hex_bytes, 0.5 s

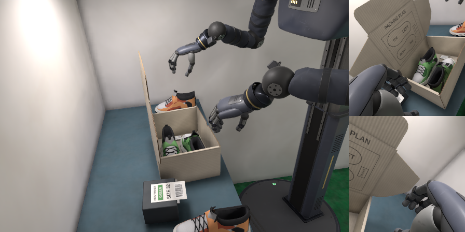R -9 412 1026, -30 95 -5, -95 -29 11, 42, tips 15 16 125, 21 72 125, 4 75 125, -13 74 122, -28 76 110. L 129 434 629, 1 97 23, 91 9 -40, 39, tips 15 -20 125, 21 -74 126, 4 -73 125, -12 -74 122, -27 -75 109. Base. Camera 718, -4 53 85, 100 8 0

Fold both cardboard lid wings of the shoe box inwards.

83CD165E6AEBA447ED9E480080C80B80081D8068007FD8078008008008008008004C73FB4F48D393D465B5480E7A37F37FF8567ED80181C7F9800801800800800800800800800
